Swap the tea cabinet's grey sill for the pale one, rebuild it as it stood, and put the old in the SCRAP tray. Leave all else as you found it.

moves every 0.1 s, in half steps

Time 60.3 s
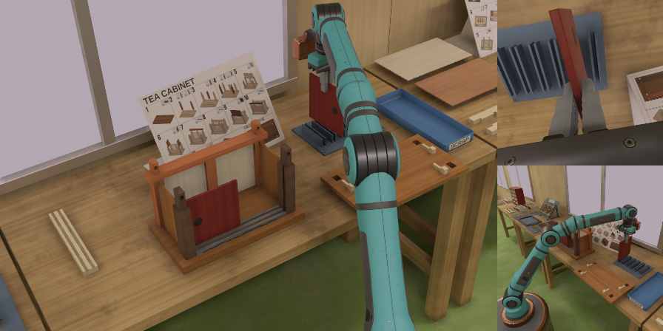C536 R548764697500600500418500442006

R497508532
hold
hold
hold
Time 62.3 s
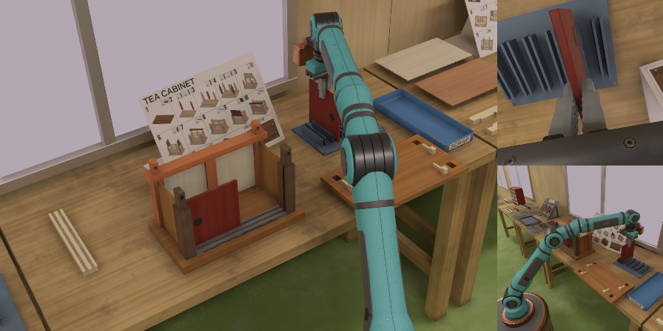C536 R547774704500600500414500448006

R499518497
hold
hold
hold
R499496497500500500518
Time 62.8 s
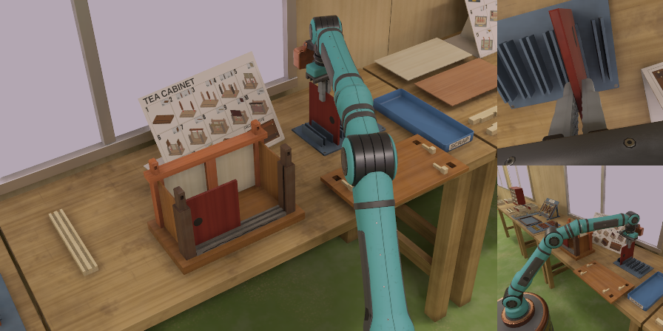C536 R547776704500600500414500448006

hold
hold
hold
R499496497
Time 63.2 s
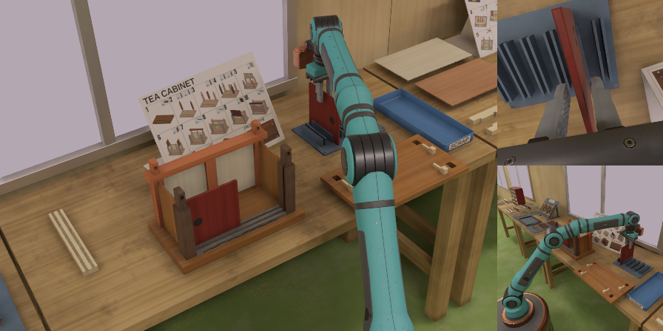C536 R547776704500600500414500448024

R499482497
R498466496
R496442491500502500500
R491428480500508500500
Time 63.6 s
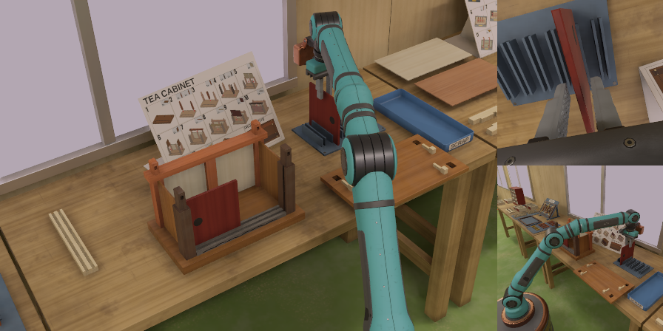C536 R547773704500600500414500448024

R477424456500518500500
R463428429500528500500
R450440404500536500500
R442452391500538500500
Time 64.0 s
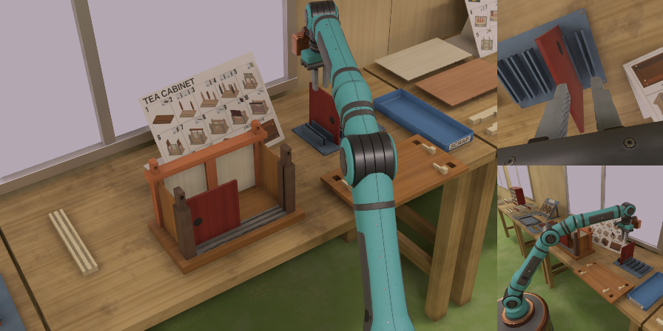C536 R542760694500600500408500461024

R440464385500540500500
R438472382500540500500
R437478380500540500500
R437482379500538500500
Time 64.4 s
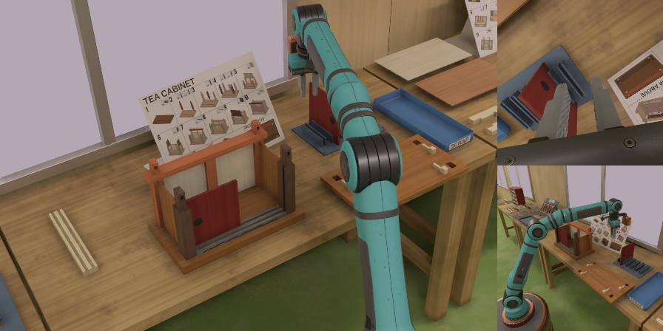C536 R533755677500600500402500481024

R436484380500538500500
R436484381500536500500
R435486381500538500500
R433486381500538500500
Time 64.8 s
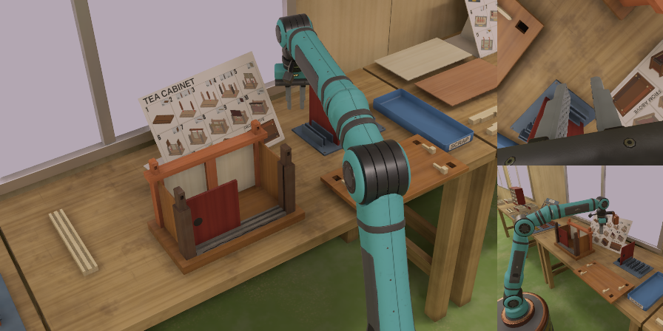C536 R521753654501600500400500507024

R432488382500538500500
R431488384500538500500
R430490385498538502500
R427492386499538502500
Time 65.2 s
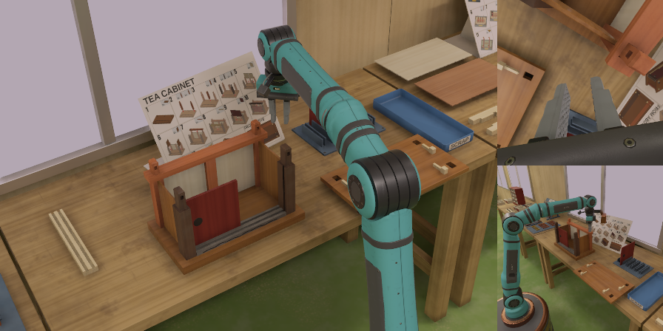C536 R509751634501600501404501529024

R424494389499538503500
R421496391500538500500
R418496392500538500500
R417498394500538500500
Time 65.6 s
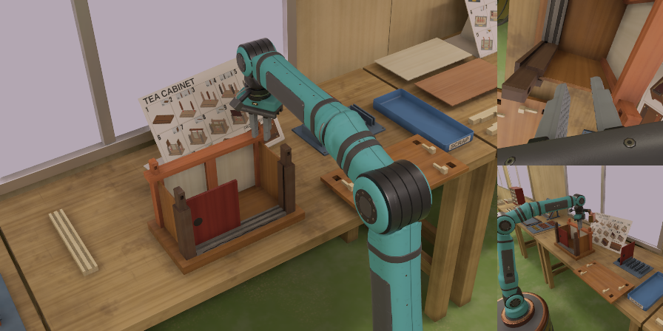C536 R495751615501600501414500551024

R416502396498538501500
R414504396498538501500
R411508399498538501500
R412510399498538501500
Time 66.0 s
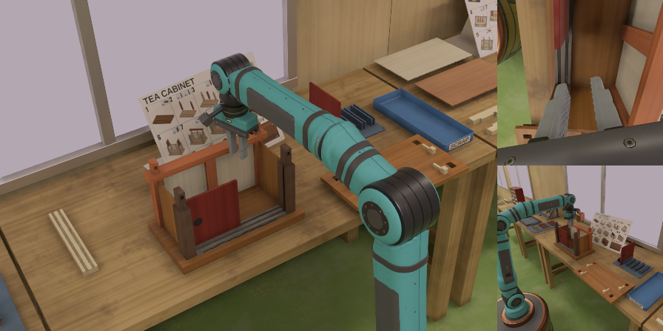C536 R480752598501600500428500569024

R415516405499538501500
R421520412499536501500
R438520430499528502500
R458514452499520502500
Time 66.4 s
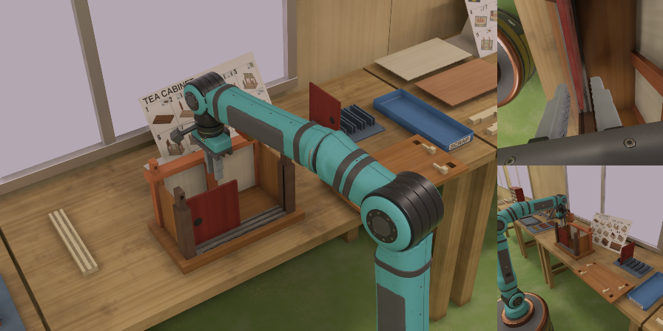C536 R468755584501600500442500582024

R479508474
hold
hold
hold
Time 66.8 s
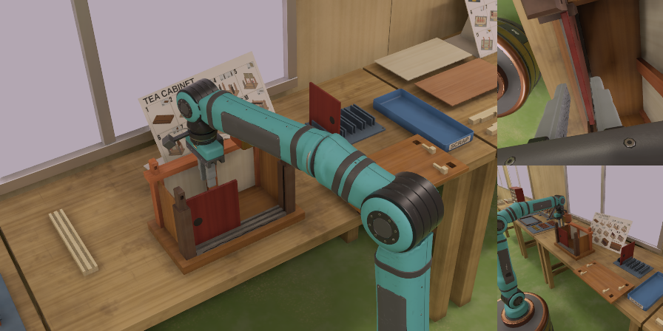C536 R464757579500600500448500585024

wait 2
R504498500
hold
R506498499
hold
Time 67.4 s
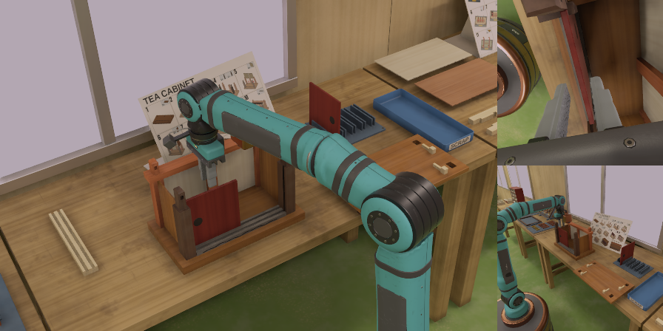C536 R464757580500600500448500585024

hold
hold
R503510499
R503526499
R502548501
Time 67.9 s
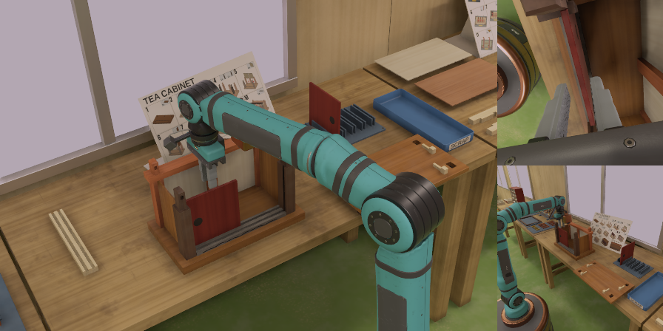C536 R464758580500600500448500585024

R502562501
R503560499
R503548499
R501526498
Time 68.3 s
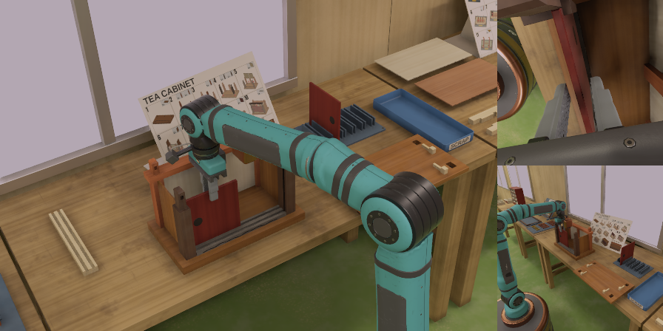C536 R464769580500600500448500585024

R501512498
hold
R503498499502500501476
hold
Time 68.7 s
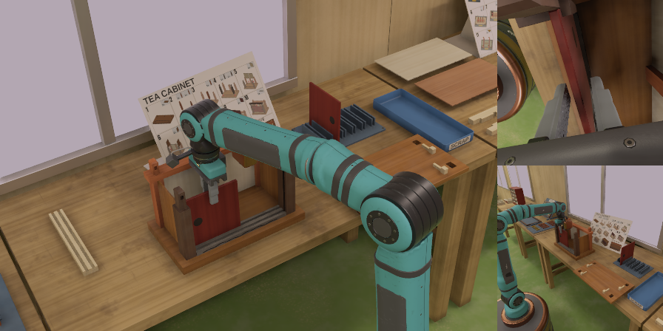C536 R464770580500600500448500585024

hold
R501496498500500500500
hold
hold
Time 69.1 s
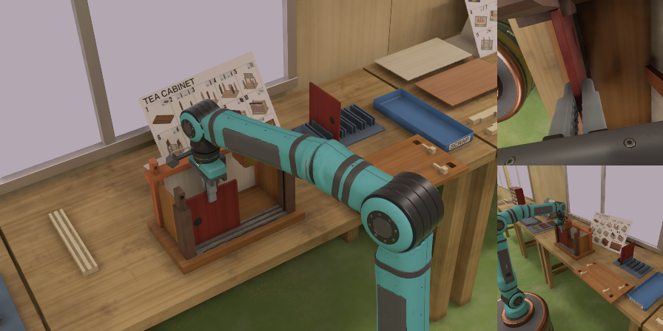C536 R464770580500600500448500585006

hold
R511496505
R520492510
R523476512500498500500
R522456514500494500500
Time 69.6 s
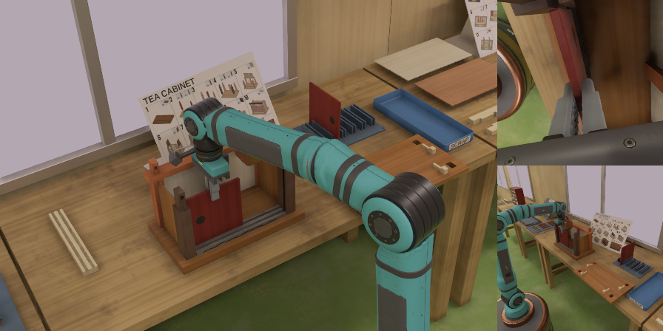C536 R466769581500600500447500585006

R529428522500486500500
R538406533500476500500
R548390546500468500500
R555386554500466500500
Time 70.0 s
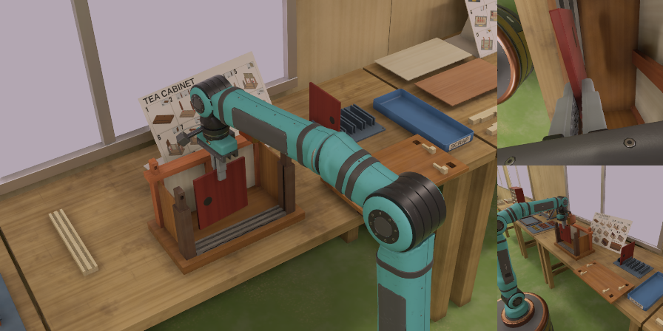C536 R471755586500600500438500578006

R561388559501464498500
R563392561501464499500
R566398565501464499500
R567404571500464500500
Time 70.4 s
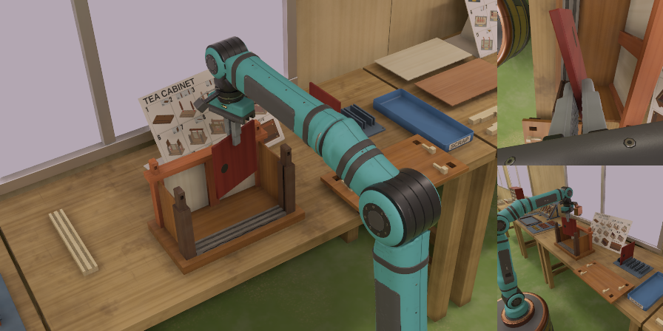C536 R482737597500600500422500563006

R571418581500462500500
R576432591500460500500
R578454600500460500500
R578472608500462500500
